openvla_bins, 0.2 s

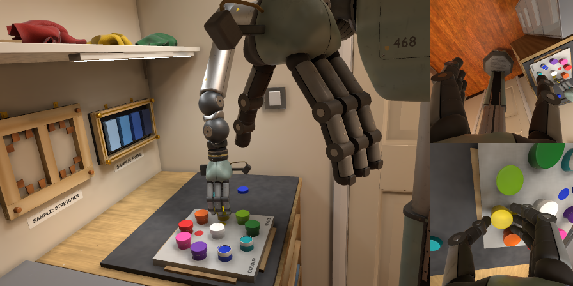R 22 193 892, 8 99 12, -22 14 -97, 38, tips 0 -28 145, 23 23 146, 0 28 147, -23 24 146. L 80 2 314, 10 96 27, -60 -16 79, 126, tips 0 76 145, 23 -74 147, 0 -74 147, -23 -74 147. Base. Camera 1357, -9 -96 -27

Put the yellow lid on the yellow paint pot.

128 131 129 148 127 125 45 128 128 128 128 128 128 128 128 128 128 128 128 128 128 128 128 128 128 255 128 128 128 128 128 128 128 128 128 128 128 128 128 128 128
